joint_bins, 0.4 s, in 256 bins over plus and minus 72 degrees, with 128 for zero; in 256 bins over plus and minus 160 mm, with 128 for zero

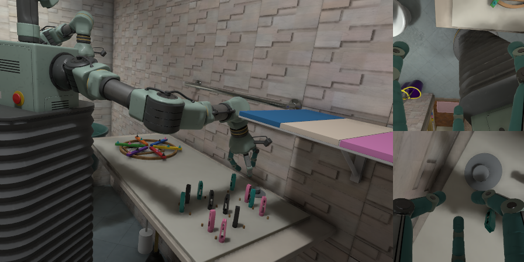R joints 113 113 -112 90 -126 77 -8, 274 -748 930, 35 -23 -91, -75 50 -42, 43, tips 0 -29 147, 25 15 146, -26 15 147. L joints 107 20 -68 120 -110 132 -31, 326 53 1165, 0 0 -100, 0 -100 0, 142, tips 0 82 147, 71 -41 147, -71 -41 147. Torso joints 384. Base. Camera -641 -867 1279, 91 33 -25, 36 -93 10

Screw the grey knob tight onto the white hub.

134 128 118 114 136 117 119 78 128 128 128 128 128 128 128 128 128 128 128 128 128 128 128 128 255 128 128 128 128 128 128 128 128 128 128 128 128 128
